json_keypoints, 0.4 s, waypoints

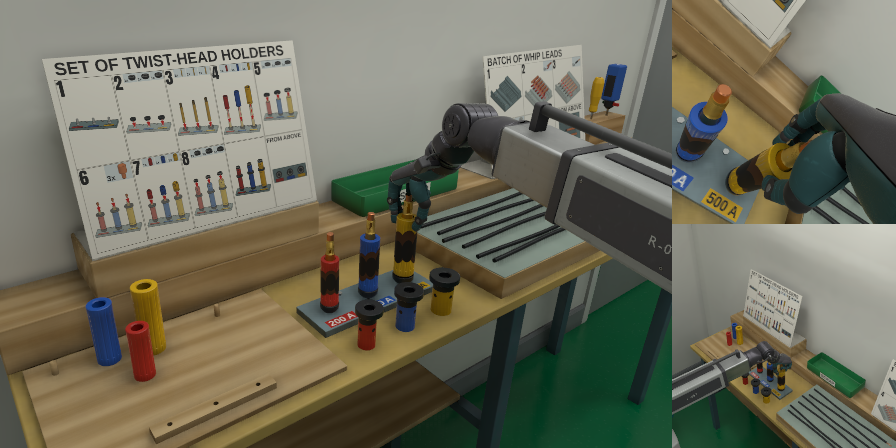R 708 -171 146, 0 -1 -100, 99 -14 0, 32, tips 15 22 122, 24 68 123, 6 70 123, -8 30 74, -17 31 66. Base. Camera 146 581 572, 64 -64 -43, -71 -71 1
{"arm": {"points": [708.0, -170.3, 265.6, 682.2, -167.5, 145.6, 733.7, -174.7, 145.6], "thumb": [15.1, 22.2, 122.1], "index": [24.1, 68.2, 123.0], "middle": [5.7, 70.2, 122.8], "ring": [-8.3, 30.3, 74.2], "little": [-17.1, 31.1, 65.9]}, "base": [0.0, 0.0, 0.000]}

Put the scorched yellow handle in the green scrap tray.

{"arm": {"points": [708.2, -170.1, 352.9, 689.9, -168.5, 232.9, 726.5, -173.6, 232.9], "thumb": [16.2, 39.2, 117.6], "index": [22.4, 58.6, 121.1], "middle": [5.5, 60.9, 120.0], "ring": [-8.2, 28.6, 67.9], "little": [-15.7, 30.2, 59.4]}, "base": [0.0, -0.1, 0.000]}
